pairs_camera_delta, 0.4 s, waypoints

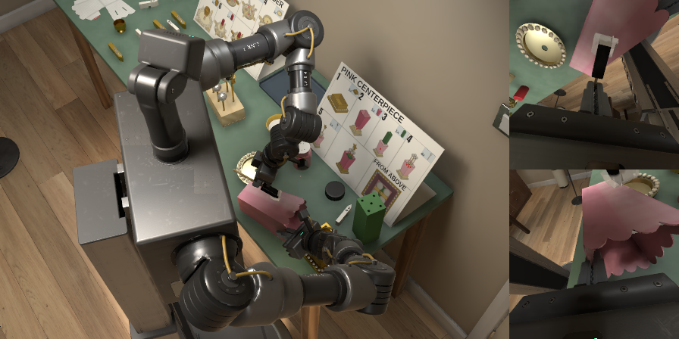R 79 182 1717, -59 -10 80, 65 -64 40, 2. L 8 34 1675, -33 51 80, -26 76 -59, 3. Base. Camera 1565, -6 -57 -82

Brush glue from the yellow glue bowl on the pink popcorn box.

R: position x=+0 y=+0 z=+0 rotation rx=-0.1 ry=-0.2 rz=+0.1 grip=-1 | L: position x=-79 y=-13 z=+36 rotation rx=+0.0 ry=-0.1 rz=+0.1 grip=-3
